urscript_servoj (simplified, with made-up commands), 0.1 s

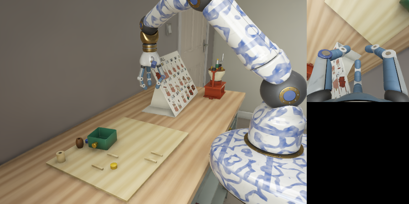R joints -18 38 -48 87 27 66 -44, 556 -132 196, 3 -6 -100, 99 17 2, 42, tips 0 -29 146, 25 14 146, -25 14 146. Torso joints 582. Base. Camera 76 687 475, 46 -81 -35, -87 -49 -2
servoj([-0.3209, 0.6549, -0.8408, 1.5158, 0.4764, 1.1457, -0.7596])
rq_move(179)
set_thumb([0.000, -0.029, 0.146])
set_index([0.025, 0.014, 0.146])
set_middle([-0.025, 0.014, 0.146])
set_torso([0.582])
set_base([0.000, 0.000, 0.0000])

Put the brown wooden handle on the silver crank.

servoj([-0.3767, 0.6923, -0.8091, 1.4739, 0.5009, 1.1523, -0.6432])
set_index([0.026, 0.014, 0.146])
